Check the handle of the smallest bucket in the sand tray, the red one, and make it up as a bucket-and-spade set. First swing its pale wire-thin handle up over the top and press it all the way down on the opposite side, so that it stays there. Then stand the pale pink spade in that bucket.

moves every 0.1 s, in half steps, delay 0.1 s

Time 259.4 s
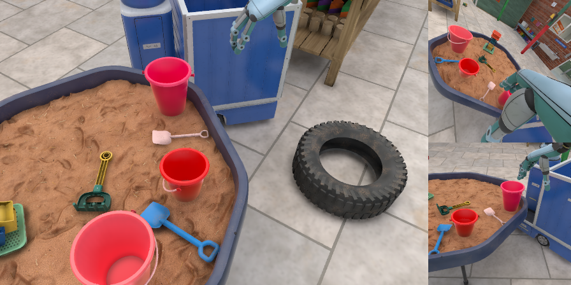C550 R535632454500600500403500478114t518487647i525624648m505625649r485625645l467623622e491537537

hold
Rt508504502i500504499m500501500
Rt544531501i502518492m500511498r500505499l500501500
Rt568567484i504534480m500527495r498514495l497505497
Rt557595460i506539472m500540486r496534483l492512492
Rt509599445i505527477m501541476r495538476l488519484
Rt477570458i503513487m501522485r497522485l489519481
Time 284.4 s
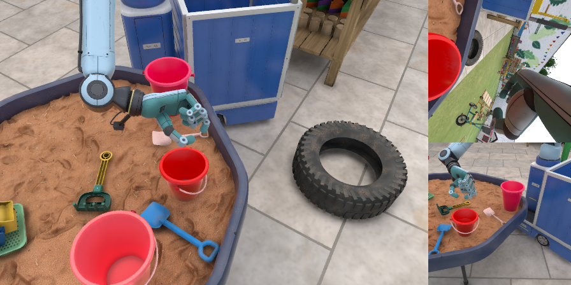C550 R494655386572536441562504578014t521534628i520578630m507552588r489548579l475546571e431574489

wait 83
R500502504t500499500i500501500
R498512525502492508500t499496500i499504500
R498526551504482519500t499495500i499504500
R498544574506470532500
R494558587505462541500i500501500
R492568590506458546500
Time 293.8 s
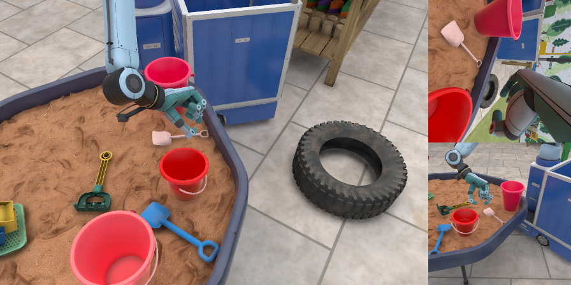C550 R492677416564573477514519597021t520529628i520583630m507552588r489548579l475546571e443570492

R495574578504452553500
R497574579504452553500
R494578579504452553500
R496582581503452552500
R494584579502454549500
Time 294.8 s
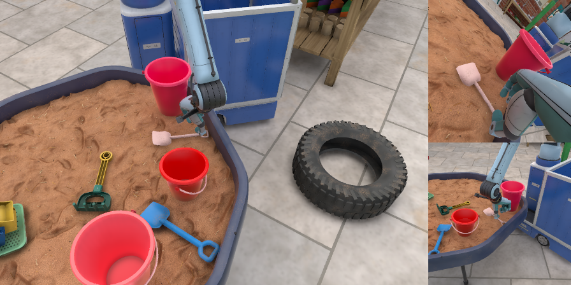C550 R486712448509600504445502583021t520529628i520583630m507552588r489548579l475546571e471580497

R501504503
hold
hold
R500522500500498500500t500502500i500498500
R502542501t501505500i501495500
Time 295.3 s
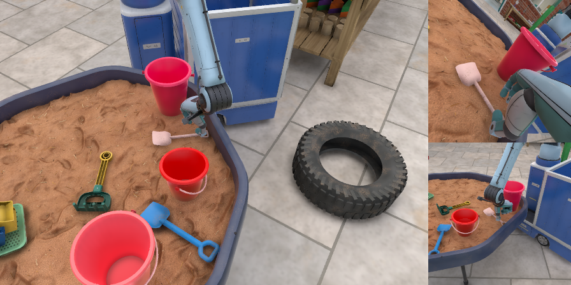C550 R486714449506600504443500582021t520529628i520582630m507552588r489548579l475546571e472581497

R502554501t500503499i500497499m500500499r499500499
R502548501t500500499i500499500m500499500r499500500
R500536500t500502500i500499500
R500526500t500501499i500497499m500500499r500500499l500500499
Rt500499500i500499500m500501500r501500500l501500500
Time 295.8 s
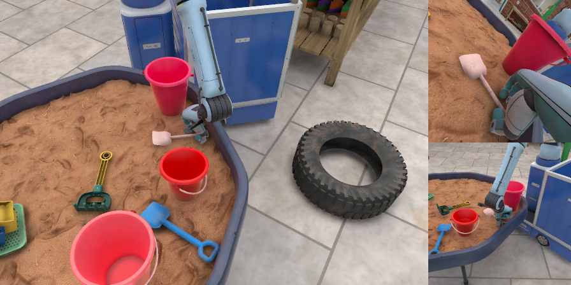C550 R486723449506600504443500582014t520533628i521578629m508551588r488548578l475546571e473589495

R500508500t500499500l501500500
Rt500503499i500497500m500500499r500500499l500500499
Rt501508498i501494499m500500496r499500496l500500497
Rt501509498i501492498
Rm500500496r500500496l501501497
Rt501504499i501495499m500500496r500500497l501501497
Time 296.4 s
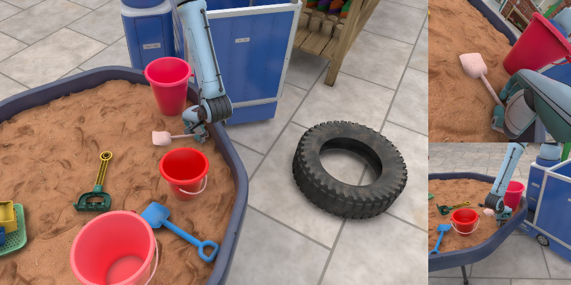C550 R486724449506600504443500582004t521540625i522572626m508552584r488548575l475546568e473589495

Rt500503499m500500496r500501497l501501497
Rt500503499i500496500m500500496r500501497l500501497
R500502500t500504499i500496500m500500496r500501497l500501497
R500498500t501505499i501495500m500500497r500501497
R500492500t501505499i501495500m500501497r500501497l500501498
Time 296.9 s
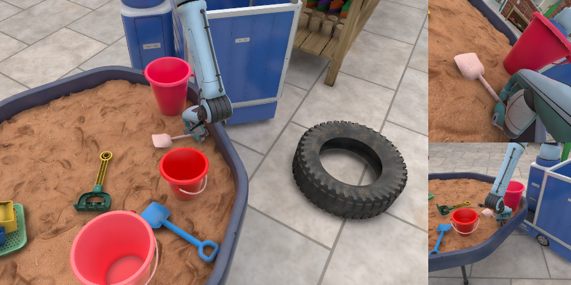C550 R486724449506600504443500582000t521543625i522568626m508552577r488549570l475548563e473589495

R500484500t501506498i501494499l500501498
R500478500t501507498r499501498
R500482500i501494498m500501499r499502499
R500490500t501507497
Rt501507497i501493497
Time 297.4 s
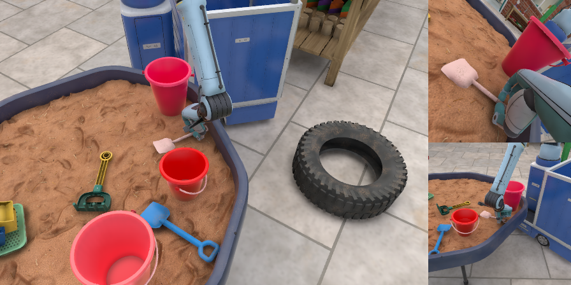C550 R486721449506600504443500582000t521544627i523567628m508554574r488551567l474549561e473587495

hold
Rt502508497i501493497
R500494500501500498500
R499476497503504492500
R499450494505510482500
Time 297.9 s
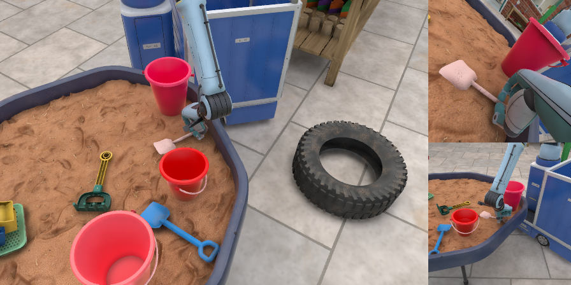C550 R486720449508600505443501582000t521545627i523567629m508554574r488551567l474549561e472586495

R496422491508516472500i501492496
R496402488510522462500
R496388483515528455500
R495378478516532449500
R496376473518536445500
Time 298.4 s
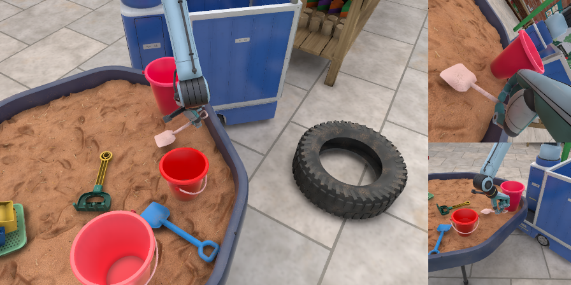C550 R487698447536593508460507591000t521545627i522567629m508554574r488551567l474549561e459571495

R496376469519538444500
R498380463518540445500
R499380457519542448500
R500382448518546450500
R499382438514550452500
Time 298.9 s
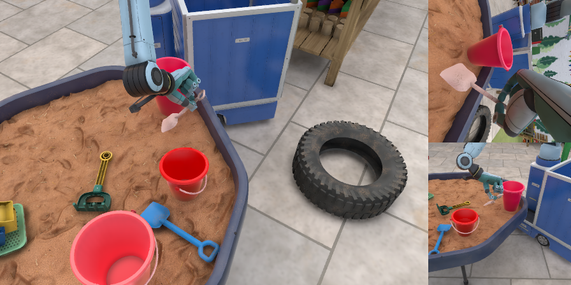C550 R489671438571571503493504600000t521545627i522567629m508554574r488551567l474549561e441564495

R502388423511552457500
R503394410506552461500
R508414394502552468500
R509434382496552473500
R513464373490552479500
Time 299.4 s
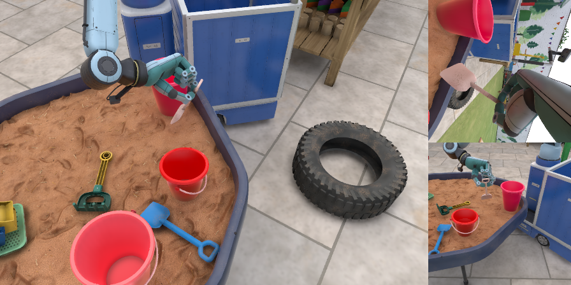C550 R491648416583550475531497595000t521545627i522567629m508554574r488551567l474549561e432561494

R513488368486550484500
R514516378484544488500
R512536396485536490500
R509546423485528493500
R507548448487520494500
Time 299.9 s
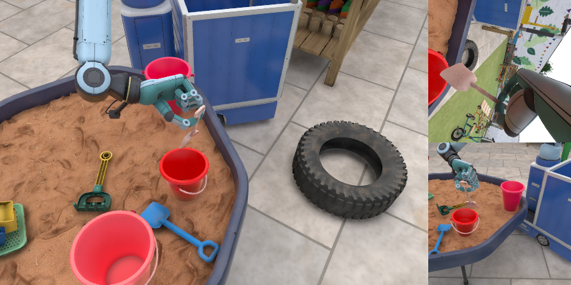C550 R493650390575539446558501581000t521545627i522567629m508554574r488551567l474549561e431571490

R506534473490514496500
hold
hold
hold
hold
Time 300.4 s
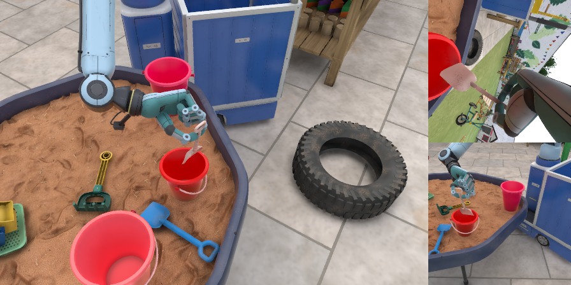C550 R494654386572536440563504578000t521545627i522567629m508554574r488551567l474549561e431573489

R498522496499502509500
R497546493496502517500
R496568491496504521500
R496576491496504521500
R496580491498504515500
R498582492
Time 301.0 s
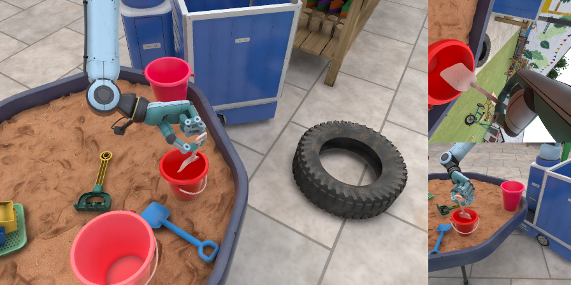C550 R493667384566542438563513576000t521545627i522567629m508554574r488551567l474549561e433578487

R497580493
R499570494
R499558494t502508497i502491495
R498550496
R498538496
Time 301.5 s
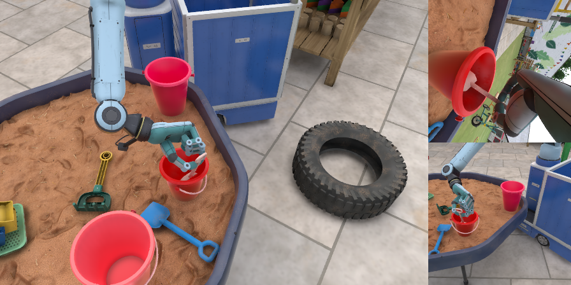C550 R493683383565544437564514576000t521545627i523567629m508554574r488551567l474549561e433589484

R499528497
R501516498
hold
hold
hold
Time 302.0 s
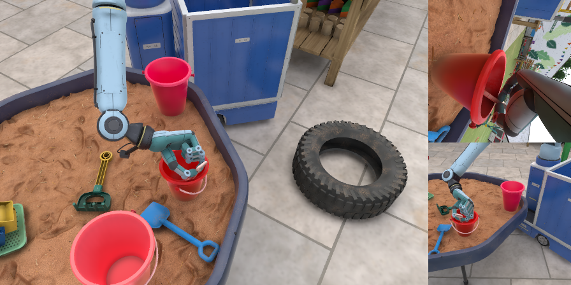C550 R493688382565544437564514576000t521545628i523567629m508554574r488551567l474549561e433593483

Rt502506498i501493496
Rt500502499i500498499
Rt500499500i500501500
hold
Rt500499500i500501500
Rt500499500i500501500
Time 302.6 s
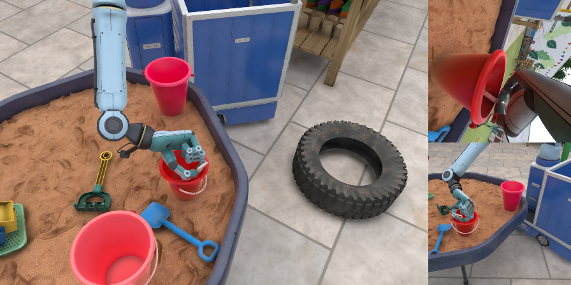C550 R493688382565544437564514576000t521544628i523568629m508554574r488551567l474549561e433593483

Rt500496500i499504500m500499505r500499502l500500503
Rm500498509r500498507l500499504
Rm500498509r500499505l501496505
Ri499501501m500500507l501498505
R499498502t500499500i499502500m500500505r500500502l500500504
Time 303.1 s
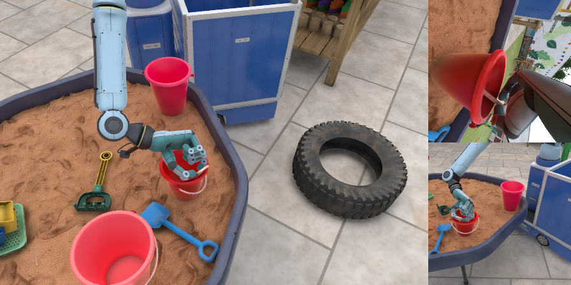C550 R493688382565544437564515576004t521540628i522572629m508552584r488549573l474547566e433593483

R493488507t500496500i499504500r500500502l500501503
R484476514t500499500i500501500m500500502r500500502
R477458521t500496500i500503500r500500502l501500502
R474442526t500498500r500500502
R473420528t499495500i499505500r500500502l501499501
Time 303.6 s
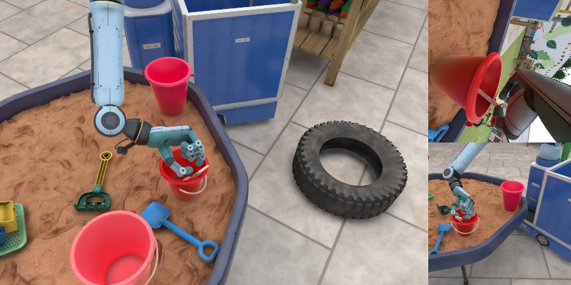C550 R490683385565543437564515576010t521536628i521575629m508552588r488549576l474547570e431585486

R474404526t500498500i500502500r500499502
R478392524t499496500i499504500
R480388520t500498500i500502500r500499501
R485394516t499495500i499505500
R487408513t499492501i499507500
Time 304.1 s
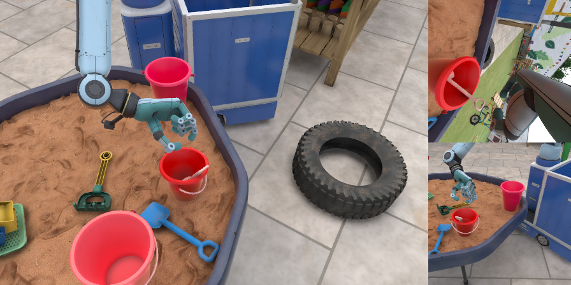C550 R485661390564543437564515575017t520532628i520581629m508552588r488548578l475546571e428565493

R493442507t499492501i499507500
R496470502t500495500
hold
R500498500
hold
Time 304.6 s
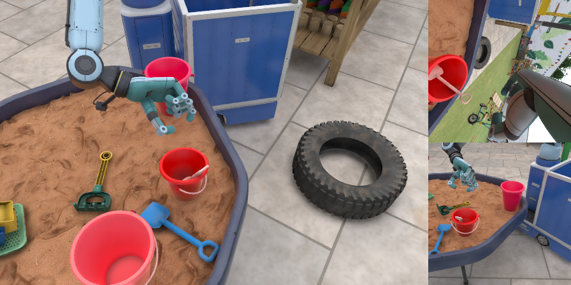C550 R483651391565544437564515576029t519523628i519588630m508552588r488548578l475546571e428560495

hold
hold
hold
hold
hold
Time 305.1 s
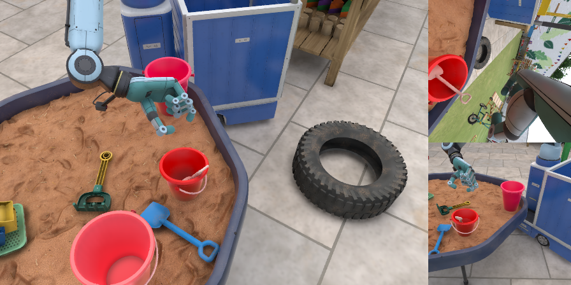C550 R483651391565544437564514576029t520523628i519588630m508552588r488548578l475546571e428560495

hold
hold
hold
hold
hold
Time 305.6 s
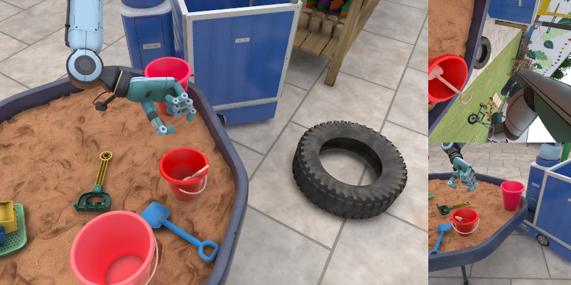C550 R483651391565544437564514576029t520523628i519588630m508552588r488548578l475546571e428560495

done
